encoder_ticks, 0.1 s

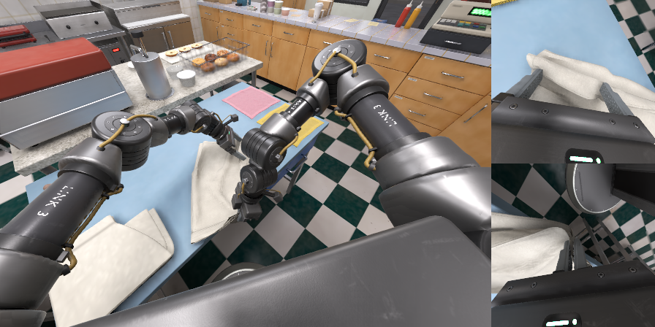R joints 98 12 -120 132 -46 -14 111, 325 -52 876, -8 27 -96, -100 -1 8, 5. L joints 86 -9 -120 42 -28 39 -110, 636 -129 875, -6 -62 -78, -100 9 1, 110. Torso joints 733. Base. Head -14 52. Camera 124 -19 1423, 60 -15 -78, -25 -97 0
3169,2187,680,3550,1526,1893,3310,5,3021,1943,677,2520,1734,2490,799,110,733,0,0,2048,1885,2636

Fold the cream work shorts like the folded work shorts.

3169,2187,680,3550,1526,1892,3312,0,3054,1977,721,2624,1694,2385,861,100,733,0,0,2048,1885,2636
